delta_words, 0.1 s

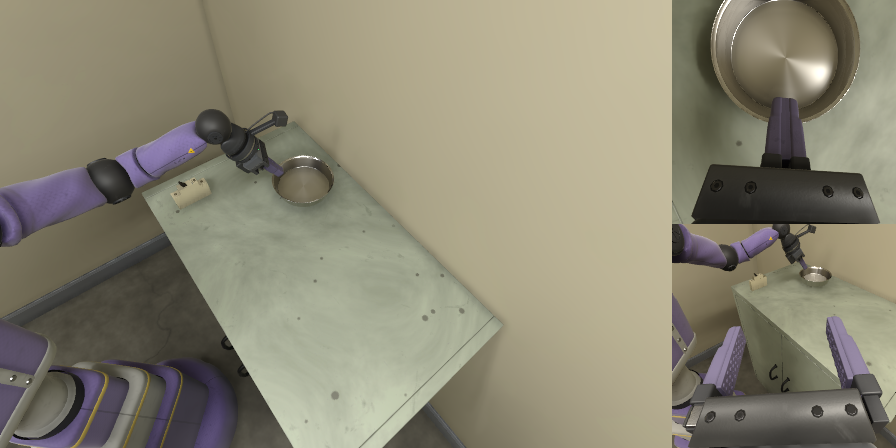R -219 379 -88, 3 7 100, 99 -13 -2, 68. L -111 580 516, 56 82 15, 26 0 -96, 0. Camera 664, 3 84 54, 100 -4 0

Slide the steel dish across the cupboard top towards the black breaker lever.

R right 0 tipaway 0 L right 9 near 1 open 1
